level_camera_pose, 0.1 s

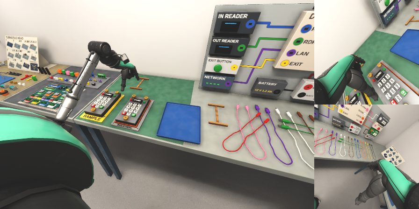R 478 144 -78, -1 100 0, 79 1 61, 96, tips 15 -12 123, 21 106 124, 4 106 125, -13 107 122, -28 104 102. L -143 333 571, 1 100 0, -54 0 -84, 72, tips 15 13 123, 15 -106 124, 6 -44 74, -10 -40 66, -21 -39 59. Base. Camera 506, -2 64 77, 100 3 0
R620536230499600500579501561096t500500500i500500500m500500500r500500500l500500500 L464583393501600500446500416072t500500500i500500500m500500500r500500500l500500500 B500500500

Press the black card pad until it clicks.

done
